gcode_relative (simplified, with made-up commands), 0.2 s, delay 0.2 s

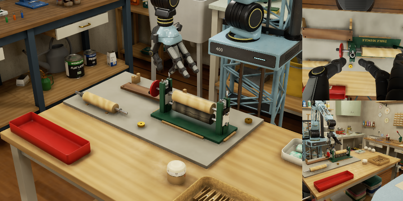R 617 -44 219, 0 0 -100, 5 100 0, 35, tips 0 -31 176, 30 122 159, 0 27 178, -30 123 159. Base. Camera 1923 916 936, -69 -55 -47, -61 79 -2

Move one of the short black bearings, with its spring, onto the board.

G91 G1 X0.2 Y0.3 Z-14.8 A0.0 B0.0 C0.0 S35.8
